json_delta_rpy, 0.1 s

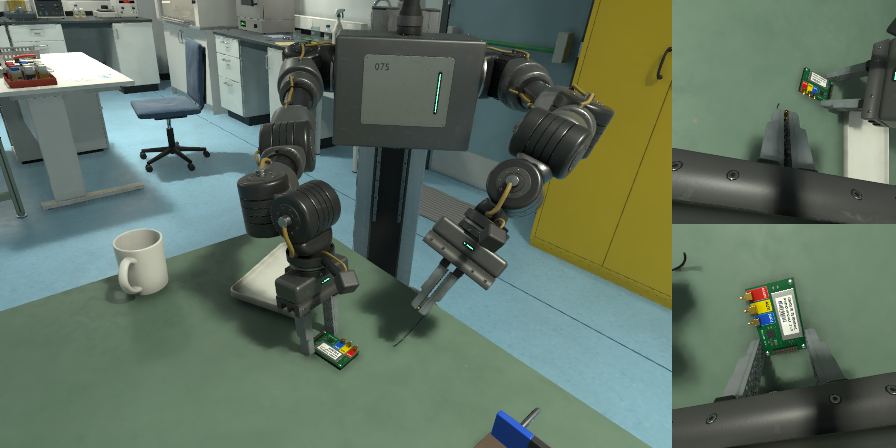R 733 -158 15, 8 11 -99, 79 -61 0, 44. L 732 -7 88, 28 -56 -78, -51 -77 37, 3. Camera 1261 -120 496, -88 -3 -47, -5 100 3

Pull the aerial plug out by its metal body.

{"right": {"grip": 0.54}, "left": {"grip": 0.00}}
